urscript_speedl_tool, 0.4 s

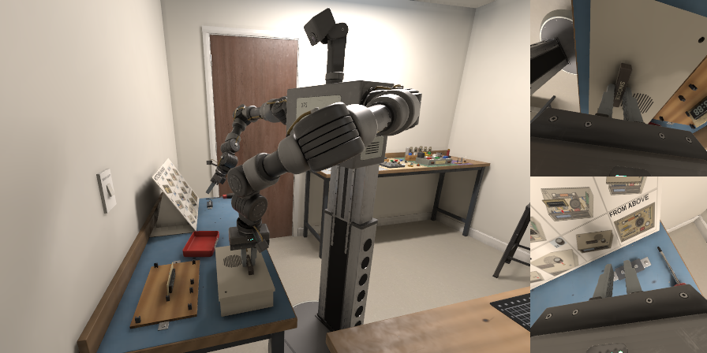R -313 422 1237, -57 82 0, -1 -1 100, 20. L -52 439 621, -5 98 20, -97 0 -23, 16. Base. Camera 518, 0 27 96, 100 0 0

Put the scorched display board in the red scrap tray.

speedl(in_tool([-0.007, -0.029, -0.010, 0.04, 0.00, -0.06]), a=5) # right
rq_move(219) # right
speedl(in_tool([-0.005, 0.001, -0.022, 0.00, 0.00, 0.00]), a=5) # left
rq_move(255) # left
set_base([0.000, 0.000, 0.000])
